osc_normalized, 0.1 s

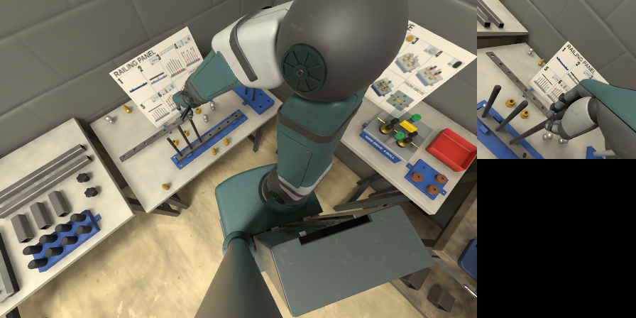R 431 230 251, 0 0 -100, 87 50 0, 2, tips 15 38 124, 24 54 125, 6 56 125. Base. Camera -6 158 814, 35 -10 -93, -28 -96 0

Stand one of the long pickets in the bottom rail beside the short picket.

[-0.008, -0.008, -0.031, -0.004, -0.002, -0.003, 1.00, 0.000, 0.000, 0.000, 0.000, 0.000, 0.000, 0.000, 0.000, 0.000, 0.000, 0.000, 0.000]
